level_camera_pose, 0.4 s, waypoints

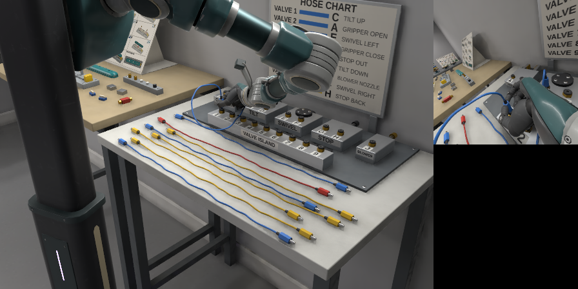R -6 526 1286, -79 55 29, 31 -5 95, 1, tips 18 36 106, 18 58 108, 6 45 62, -10 43 56, -22 42 50. Base. Camera 600, -1 46 89, 100 2 0
R498631572421555529531495595001t500500500i500500500m500500500r500500500l500500500 B500500500

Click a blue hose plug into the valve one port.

R498632571422555531531490594000t500508496i502491495l501500500
